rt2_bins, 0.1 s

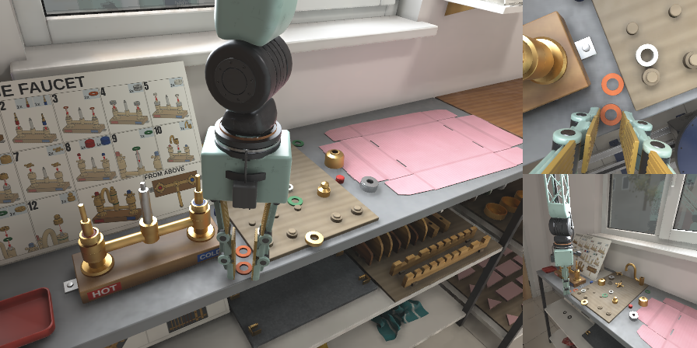R 516 400 804, 0 0 -100, -50 -87 0, 28. Camera 109 617 1303, 71 -42 -56, -48 -87 5

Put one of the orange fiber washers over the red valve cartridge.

0 128 128 134 128 128 128 221
